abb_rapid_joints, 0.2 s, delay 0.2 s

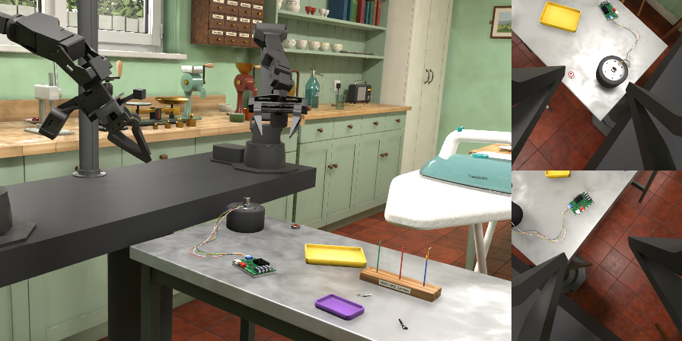R joints 18 -26 132 21 44 139, 345 -324 227, 41 40 -82, 73 -69 3, 66. L joints 49 -18 132 17 23 156, 291 170 214, 37 -59 -72, -86 -50 -3, 66. Camera 1019 -964 391, -56 81 -20, 82 58 5
T_ROB_R: MoveAbsJ [17.9,-25.7,131.7,21.4,44.0,139.3], vmax, fine, tool0;
T_ROB_R: g_MoveTo 66.0;
T_ROB_L: MoveAbsJ [49.0,-18.0,132.3,16.7,22.6,155.6], vmax, fine, tool0;
T_ROB_L: g_MoveTo 66.0;

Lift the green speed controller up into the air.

T_ROB_R: MoveAbsJ [28.1,-13.4,122.3,7.8,46.4,131.5], vmax, fine, tool0;
